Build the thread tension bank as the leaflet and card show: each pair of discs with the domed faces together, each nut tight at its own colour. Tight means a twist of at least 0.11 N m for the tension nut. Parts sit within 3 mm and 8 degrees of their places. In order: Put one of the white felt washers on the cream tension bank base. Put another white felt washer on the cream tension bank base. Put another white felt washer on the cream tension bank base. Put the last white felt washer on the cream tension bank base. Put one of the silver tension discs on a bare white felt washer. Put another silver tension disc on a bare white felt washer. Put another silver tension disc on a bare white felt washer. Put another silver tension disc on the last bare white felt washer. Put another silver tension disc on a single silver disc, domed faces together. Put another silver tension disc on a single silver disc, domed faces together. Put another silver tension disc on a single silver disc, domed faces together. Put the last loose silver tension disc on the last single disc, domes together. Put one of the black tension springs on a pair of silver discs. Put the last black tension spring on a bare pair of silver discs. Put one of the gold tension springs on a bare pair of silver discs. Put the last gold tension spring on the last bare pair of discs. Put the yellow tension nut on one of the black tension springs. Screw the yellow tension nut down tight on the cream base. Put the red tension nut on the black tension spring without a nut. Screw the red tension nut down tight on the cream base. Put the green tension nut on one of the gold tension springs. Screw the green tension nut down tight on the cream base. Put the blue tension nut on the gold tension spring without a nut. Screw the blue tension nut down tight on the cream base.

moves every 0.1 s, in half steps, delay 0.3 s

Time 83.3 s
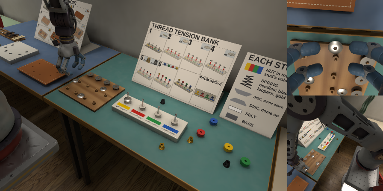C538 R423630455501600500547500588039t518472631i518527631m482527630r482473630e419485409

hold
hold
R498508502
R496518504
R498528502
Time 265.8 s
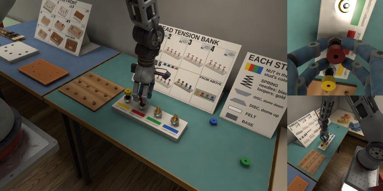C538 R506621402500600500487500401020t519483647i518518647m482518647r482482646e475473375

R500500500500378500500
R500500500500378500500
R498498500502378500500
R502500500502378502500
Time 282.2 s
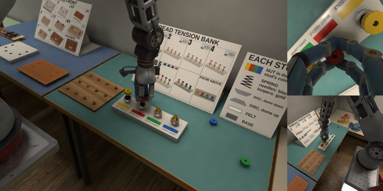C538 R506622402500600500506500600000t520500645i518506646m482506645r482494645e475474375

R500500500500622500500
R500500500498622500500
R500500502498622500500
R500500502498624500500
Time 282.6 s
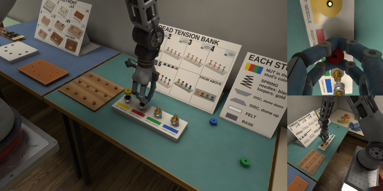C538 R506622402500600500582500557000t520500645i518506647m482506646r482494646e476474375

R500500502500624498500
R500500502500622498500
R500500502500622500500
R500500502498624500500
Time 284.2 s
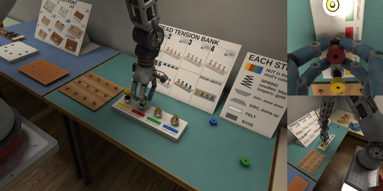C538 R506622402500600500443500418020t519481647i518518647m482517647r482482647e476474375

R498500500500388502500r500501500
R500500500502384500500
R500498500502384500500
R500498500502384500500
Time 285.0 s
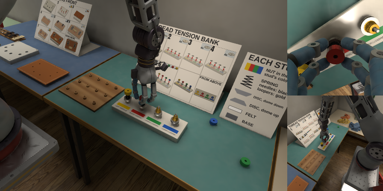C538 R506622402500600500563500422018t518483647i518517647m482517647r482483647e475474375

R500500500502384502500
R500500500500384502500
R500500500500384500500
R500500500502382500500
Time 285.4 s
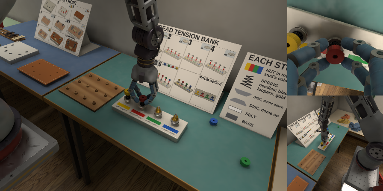C538 R506622402501600500600500495018t518483647i518517647m482517647r482483647e475474375

R500500500502382500500
R500500500500384500500
R500500500500384500500
R500500500500384500500
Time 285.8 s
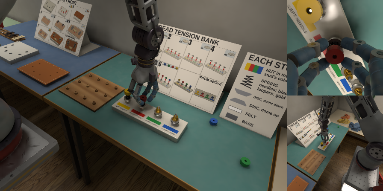C538 R506622402500600500569500572018t518483647i518517647m482517647r482483647e475474375

R500500500500384500500
R500500500500384500500
R500500500500384502500
R500500500500384502500t500502500i500498500m500498500r500502500
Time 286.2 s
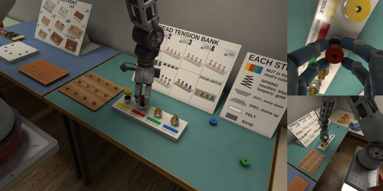C538 R506622402500600500492500600018t518483647i518517647m482517647r482483647e475474375

R500500500502384500500t500506500i500494500m500494500r500505500
R500498500502392500500r500505500
R500498500500430500500t500506500i500494500m500494500r500505500
Rt500501500i500494500m500494500r500505500
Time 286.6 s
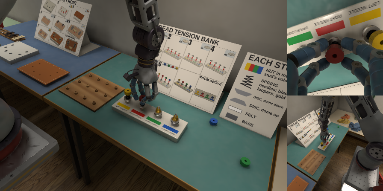C538 R506622402500600500414500552014t518485647i518515647m482516647r482485647e476474375

Ri500499500m500494500r500505500
R502500500500500500500i500500499m500494499r500506499
Rr500506499
Rt500507497i500488495m500490495r500509496
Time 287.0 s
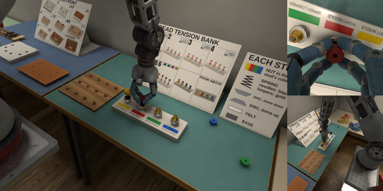C538 R506621402500600500403500523006t518489647i518511648m482510647r482489647e475474375

R500500500500508500500t500512495i500480492m500484492r500514493
R500502500500548500500t500512495i500480492m500483491r500515492
R500502500500590500500t500511495i500482492m500483491r500515492
R500500500500612498500t500512495i500480491m500481490r500518491
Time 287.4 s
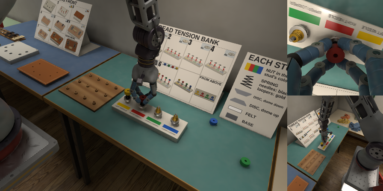C538 R506622402500600500403500525001t519491646i518509646m482507647r482493646e476474375

R502500500498618500500t499513494i500479489m500479489r500520490
R502500500498618500500i500478488m500478488r500521489
R500500500500618500500t499513493i500478488m500477488r500521488
R500500500500618498500
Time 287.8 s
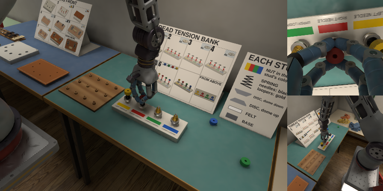C538 R506622402500600500436500577000t519494645i518506646m482506646r482494646e476474375

R500500498500618500500
R500500500498616500500
R500500500498616500500
R500500500500618500500
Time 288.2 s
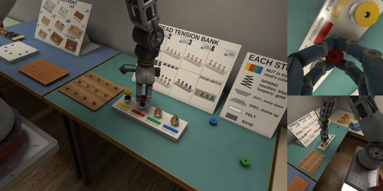C538 R506622402500600500516500599000t520494645i518506646m482505646r482494646e475474375

R498500500500618500500
R498500500500618500500t499510495i500482491m500481490r500518491
R498500500498618500500t499509496i500484492m500483491r500516492
R498500500498618500500t499510495i500482491m500481490r500518491
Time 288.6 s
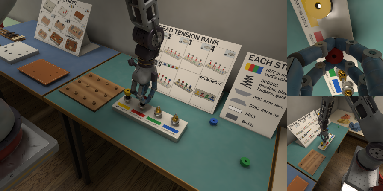C538 R507622402500600500585500553000t520494645i518506646m482505646r482494646e476474375

R498500502500616500500t499512494i500479489m500478488r500520489
R498500502500604500500t499513493i500478488m500477487r500521488
R500500502500592500500
R500500502498576500500r500520489
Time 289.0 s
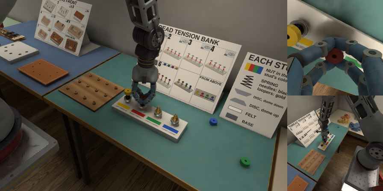C538 R506622402500600500596500471000t520494645i518505646m482506646r482495646e476474375

R500500504500560500500
R500500504500534500500i500480489
R500500502500514500500
hold
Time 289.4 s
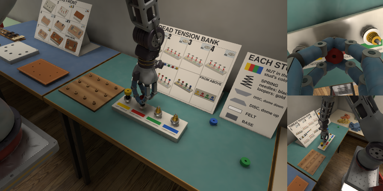C538 R506622402500600499561500421000t519493645i518504645m482507646r482497645e476474375

hold
R500500504500520500500
R500500504500536500500
R500500504500530500500
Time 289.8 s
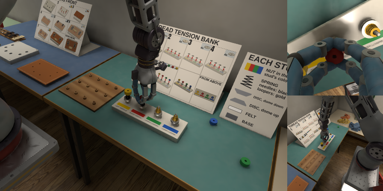C538 R506622402500600500553500415000t519493646i518503645m482507647r482497645e476474375

hold
hold
Rr500517490
R502498502500498500500t499514493i500481489m500475487r500516490
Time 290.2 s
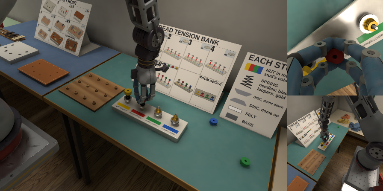C538 R506622402500600500537500407000t519493646i518503645m482508647r482498645e476474375

R502498502500484500500t499508495i500489493m500483491r500509494
R502500502500472500500t499496499i500505499m500499497r500494499
R500500502500468500500t499488501i500515501m500511500r500484502
R500498504500470500500t499487502i500518502m500512500r500482502
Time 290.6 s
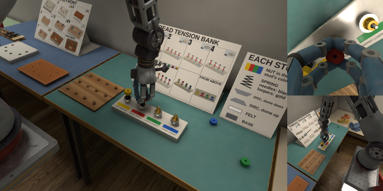C538 R506622402500600500541500409000t519493645i518503645m482508647r482498645e476474375

R500496504500482500500t499488502i500518503r500481503
R500500500t500496500
Ri500502500r500498500
Rt500502500i500498500r500502500
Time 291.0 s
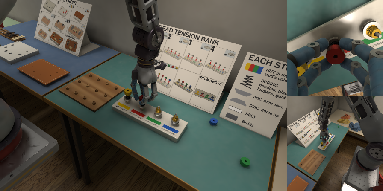C538 R506622402500600499558499418026t518479647i518521646m482519646r482479646e475474375

R500496500
R500484500
R502470498
R513456491
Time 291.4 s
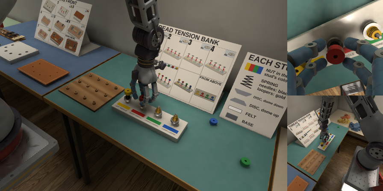C538 R506622402500600499558500418025t518480647i518521647m482520646r482479646e475474375

R528450483500498500500
R552458468502490500500
R574472452502480500500
R585484443500468500500
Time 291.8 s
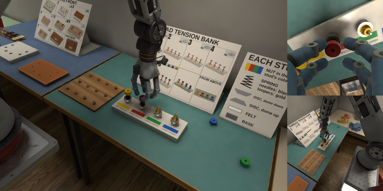C538 R509613400500600499558500419024t518480647i518520647m482520646r482480646e473469370

R587490442500456500500
R587496442500444500500
R585500441500436500500
R587500444500432500500
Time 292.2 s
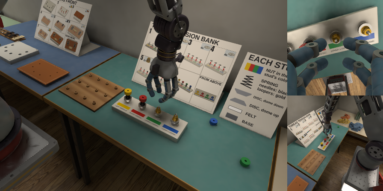C538 R528609388500600500578500437024t518480647i518520647m482520646r482480646e480469361

R587500442500432500500
R587500442500432498500
R587502442500432498500
R587500442500432500500
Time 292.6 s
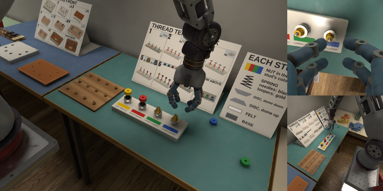C538 R547609375499600500598501481024t518480647i518520647m482520646r482480646e489473353

R587502442500432500500
R587502442502432498500
R587506442502432498500
R585512443500432498500
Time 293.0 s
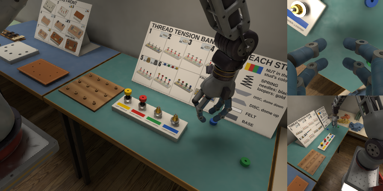C538 R565609363500600500595501531024t518480647i518520647m482520646r482480646e498481346

R583524445500432500500
R576540450500432500500
R568554456500432498500
R546560469500440498500
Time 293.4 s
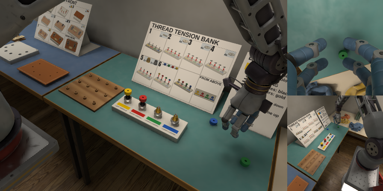C538 R581612353499600500573500568024t518480647i518520647m482520646r482480646e507492339

R526558483500450498500
R511546493500462498500
R504532496500472498500
R502516498500484498500
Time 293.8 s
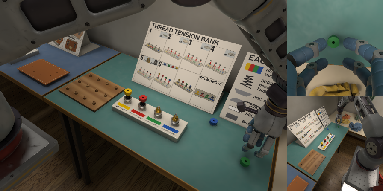C538 R591623346499600500538500593024t518480647i518520647m482520646r482480646e515507335

hold
R500500500500500500500
hold
hold
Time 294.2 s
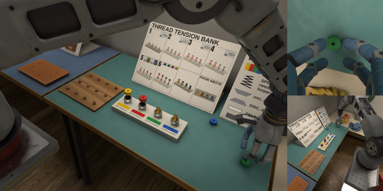C538 R592628345500600500525500597024t518480647i518520647m482520646r482480646e516510335

R498518498
R497534494
R496544496
R500538498
R500534500
R500526500
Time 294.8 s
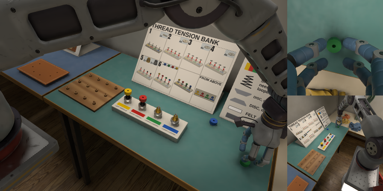C538 R592632345500600500525500597024t518480647i518520647m482520646r482480646e517514335

R500514500
hold
hold
Rt500504500i500496500m500498500r500503500
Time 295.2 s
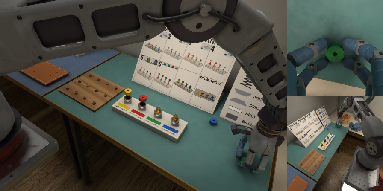C538 R592639345500600500525500597024t518480647i518520647m482520646r482480646e518518335

Rt500505500i500495500m500496500r500505500
Rt500505500i500495500
Rt500505500i500495500m500496500r500505500
Rt500505500i500495500m500496500r500505500
Rt500505500i500495500m500496500r500505500
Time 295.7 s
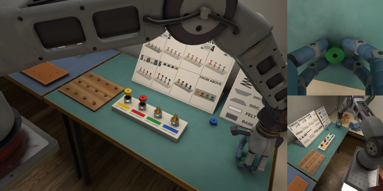C538 R592639345500600500525500597017t518484647i518517647m482518646r482483646e518518335

Rt500505500i500495500m500496500r500505500
Rt500505500i500495500m500496500r500505500
Rt500501499i500498499m500499500r500501499
Rt500503498i500494497m500495498r500506497
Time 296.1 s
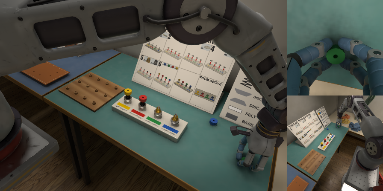C538 R592639345500600500525500597005t518490647i518511647m482513646r482488647e518518335

Rt500503498i500494497m500493497r500507497
Rt500504498
Ri500494498
Rt500503499
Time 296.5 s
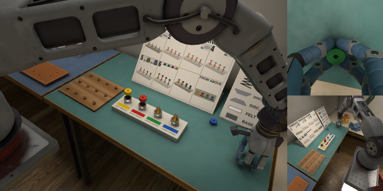C538 R592639345500600500525500597000t518492646i518509646m482512646r482490646e518518335

hold
R500496500
R500490500
R500476502
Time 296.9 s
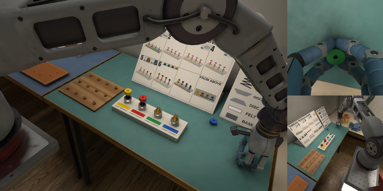C538 R592639345500600500525500597000t519494646i518508646m482510645r482491646e518518335

R498462502
R491444505500494500500
R481430512500484500500
R465428524500472500500
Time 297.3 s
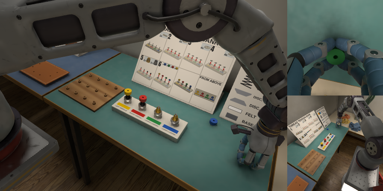C538 R592636345500600500525500597000t519494646i518508646m482510645r482491646e517514335

R447436536500460500500
R434450547500446502500
R426464552500436502500
R419480555500430500500
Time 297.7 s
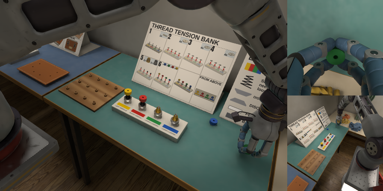C538 R585620349500600500506500600000t519494646i518508646m482510645r482491646e511499337

R417490555500426500500
R417496557500426502500
R419500557500426502500
R417500557502426500500
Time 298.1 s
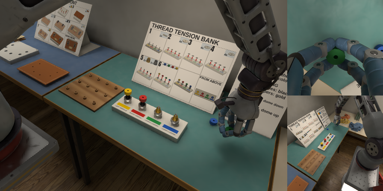C538 R568615361501600500457501590000t519494646i518508646m482510645r482491646e502486344

R417500555502428500500
R417498555500428502500
R419500557500426502500
R419500555500426500500
